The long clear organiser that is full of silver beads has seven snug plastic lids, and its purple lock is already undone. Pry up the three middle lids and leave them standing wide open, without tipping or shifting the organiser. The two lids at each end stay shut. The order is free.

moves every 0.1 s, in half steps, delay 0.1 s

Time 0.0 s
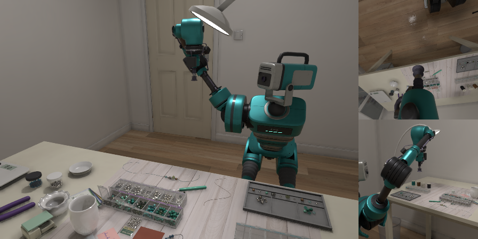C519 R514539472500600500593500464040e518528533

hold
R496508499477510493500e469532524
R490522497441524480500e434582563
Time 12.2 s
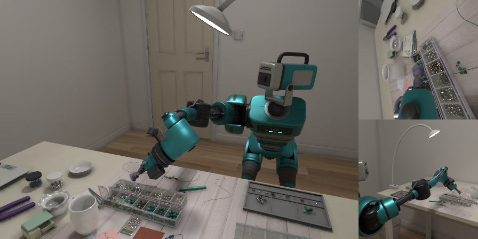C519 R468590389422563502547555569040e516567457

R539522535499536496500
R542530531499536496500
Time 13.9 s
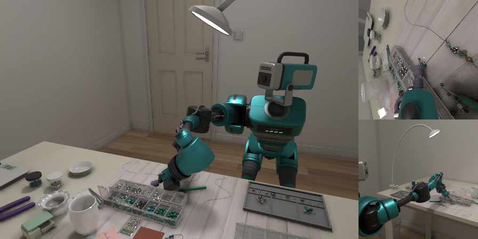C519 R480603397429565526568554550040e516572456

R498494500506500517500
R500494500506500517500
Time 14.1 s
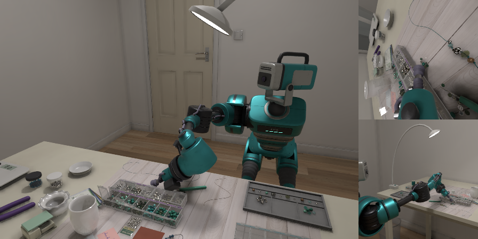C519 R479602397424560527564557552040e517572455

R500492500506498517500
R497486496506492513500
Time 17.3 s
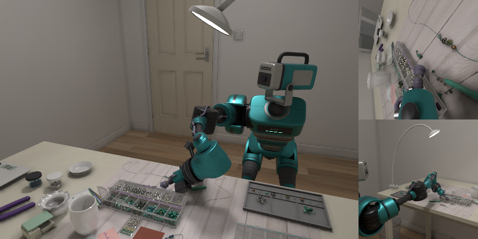C519 R487601394422556528561559553040e522572452

R495480493503484508500
R492470489500480498500
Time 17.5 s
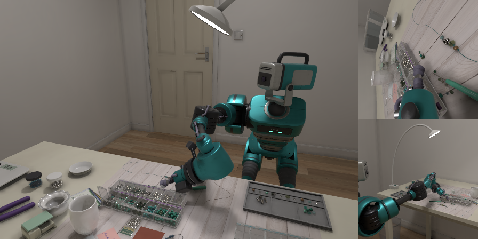C519 R486599394418551525555561557040e521570453

R492466483499478492500
R487468476498476488500
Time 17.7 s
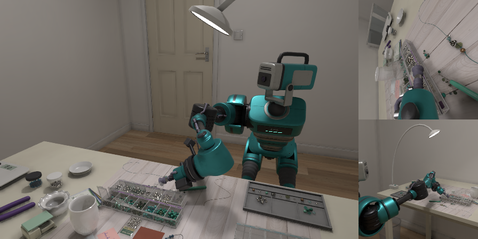C519 R486596393417552520553561560040e520569454

R484474468498474486500
R483482464498474488500
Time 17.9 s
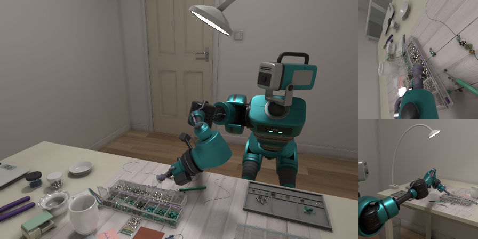C519 R484592389419557510549558565040e520567455

R485490462499474492500
R485498464499476496500
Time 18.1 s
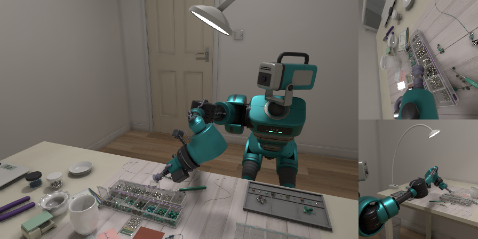C519 R482590386420560504546557568040e520567454

R486504470500480498500
R492504483500488500500
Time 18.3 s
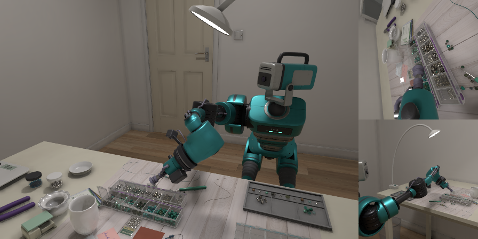C519 R481590382421562497541556573040e522567453

hold
hold
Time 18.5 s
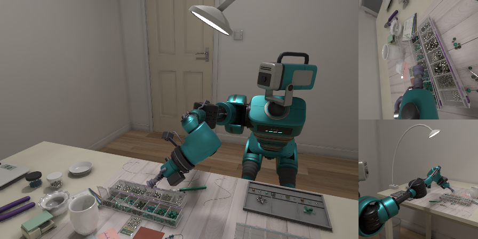C519 R480591380422562493537555575040e522568453

R513494520500506498500
R528484543499510496500
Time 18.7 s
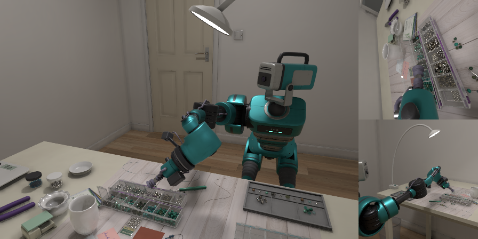C519 R480591380422562493537556575040e522568453

R536466556501508492500
R538452559500504488500
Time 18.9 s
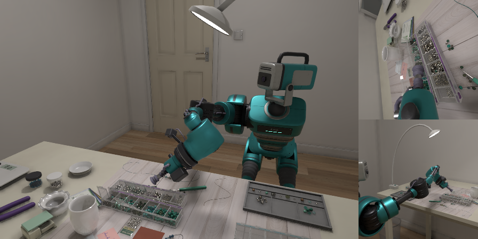C519 R483589384422563495540555573040e518566457

R536440558502502484500
R531438550502502484500
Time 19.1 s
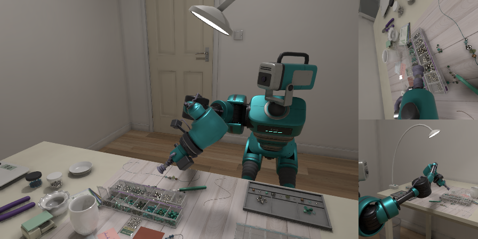C519 R487584391425566496543554573040e513562462

R518460530501500490500
R506486511501500496500
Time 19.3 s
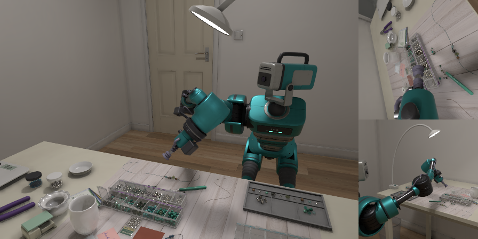C519 R491577396429570496546551573040e511558466

hold
hold
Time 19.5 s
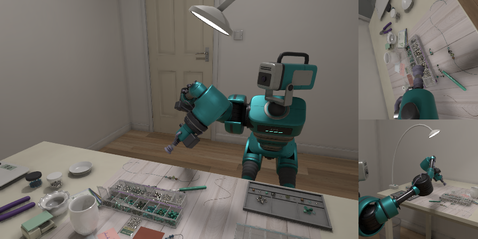C519 R491575398430572496547550573040e511558467

hold
hold
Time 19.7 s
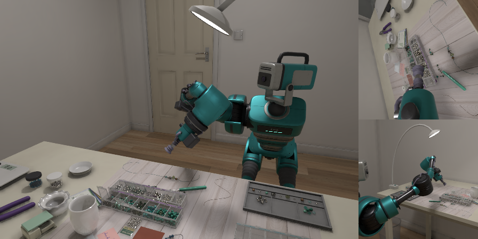C519 R491575398430572497547549573040e511557467

hold
hold
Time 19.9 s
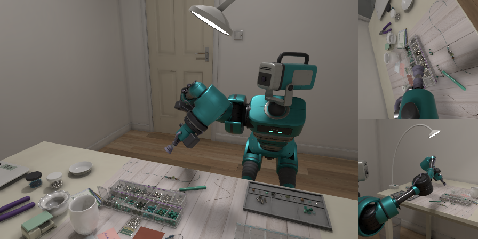C519 R491575398430572497547549573040e511557467

hold
hold
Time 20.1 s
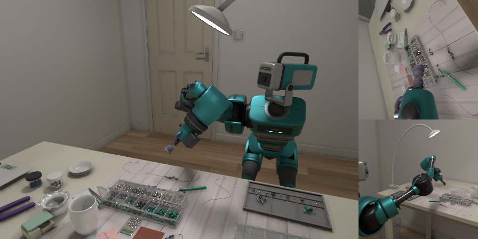C519 R491575398430572497547549573040e511557467

hold
hold
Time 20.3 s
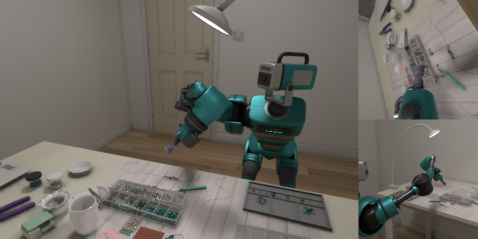C519 R491575398430572497547549573040e511557467

done
